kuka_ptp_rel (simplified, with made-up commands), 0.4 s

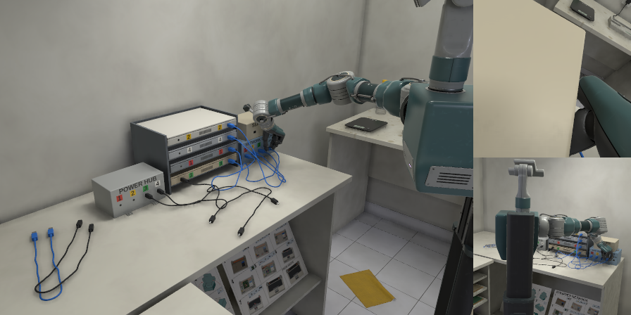R joints 85 58 -110 55 -116 82 -46, 542 -605 51, 16 -11 -98, -57 -83 0, 21, tips 12 31 124, 22 66 126, 7 67 125, -10 42 57, -22 41 52. Torso joints 720. Base. Camera 307 926 639, 22 -90 -38, -97 -24 -1

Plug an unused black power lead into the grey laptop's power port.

PTP_REL {A1 6.77, A2 13.95, A3 -0.12, A4 29.91, A5 -5.98, A6 9.39, A7 7.21}
GRIP(25.1)
SET_thumb({thumb_x 1.2, thumb_y 0.5, thumb_z -0.3})
SET_index({index_x 0.9, index_y -2.1, index_z 0.0})
SET_middle({middle_x -0.4, middle_y -3.1, middle_z 0.0})
SET_ring({ring_x 0.1, ring_y -0.9, ring_z 3.9})
SET_little({little_x 1.0, little_y -1.2, little_z 3.4})
